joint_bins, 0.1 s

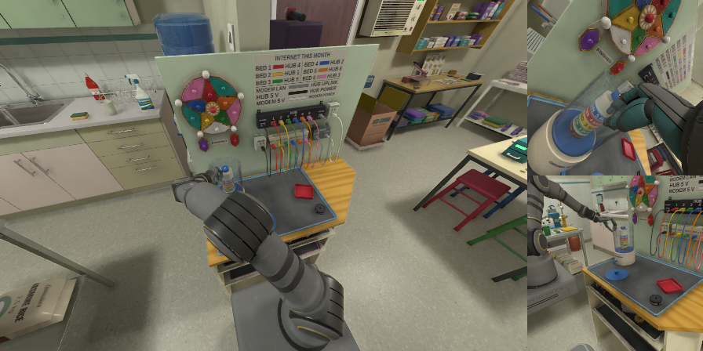R joints -54 32 -24 95 -61 51 110, 563 157 243, 32 -23 -92, 74 -54 39, 6, tips 13 30 105, 18 49 106, 4 49 106. Torso joints 569. Base. Head -18 44. Camera 18 134 765, 68 -22 -69, -31 -95 0

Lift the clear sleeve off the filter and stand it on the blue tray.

128 128 128 128 128 128 128 0 128 129 128 128 126 128 128 126 128 128 128 128 128 128 128
